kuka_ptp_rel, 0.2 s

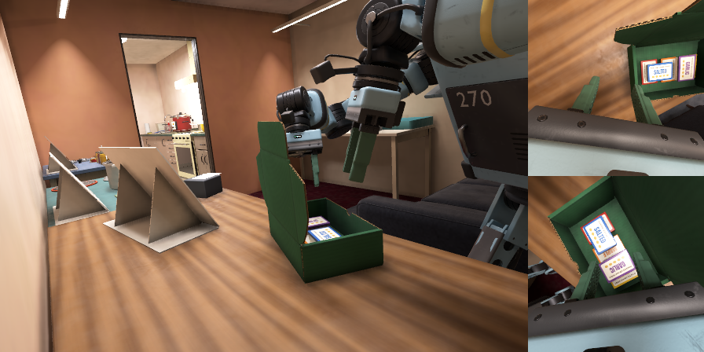R joints 81 29 -58 92 74 -81 -22, 545 -76 150, 11 44 -89, 97 -26 -1, 52. L joints 108 40 -83 106 77 -84 49, 532 158 218, 27 -9 -96, -29 -96 1, 50. Torso joints 449. Base. Camera 748 593 321, -16 -97 -21, -98 19 -11

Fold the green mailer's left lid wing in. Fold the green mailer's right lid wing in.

R: PTP_REL {A1 0.53, A2 4.58, A3 2.33, A4 2.12, A5 0.31, A6 -1.54, A7 4.60}
L: PTP_REL {A1 0.68, A2 2.16, A3 -0.13, A4 -0.55, A5 1.75, A6 3.14, A7 -9.81}
